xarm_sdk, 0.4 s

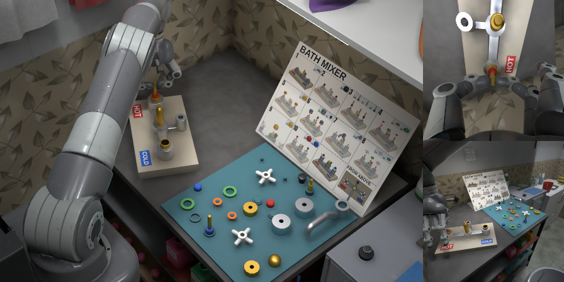R 618 486 116, -3 3 -100, -88 48 4, 5, tips 0 -17 158, 30 96 176, 0 11 160, -30 95 176. Base. Camera -219 -719 1343, 47 53 -71, 75 -66 0
arm.set_servo_cartesian([618.3, 486.2, 116.5, 177.8, 0.7, -118.8])
arm.set_gripper_position(27)
arm.move_thumb(0.0, -16.9, 157.5)
arm.move_index(30.3, 96.4, 176.0)
arm.move_middle(0.0, 11.3, 159.7)
arm.move_ring(-30.3, 95.0, 176.1)
base.move(0.0, 0.0, 0.0)

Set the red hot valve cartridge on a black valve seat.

arm.set_servo_cartesian([618.5, 486.6, 116.7, 177.8, 0.7, -118.8])
arm.set_gripper_position(48)
arm.move_thumb(0.0, -19.2, 157.9)
arm.move_index(30.3, 96.3, 176.1)
arm.move_middle(0.0, 13.6, 160.1)
arm.move_ring(-30.3, 95.4, 175.8)
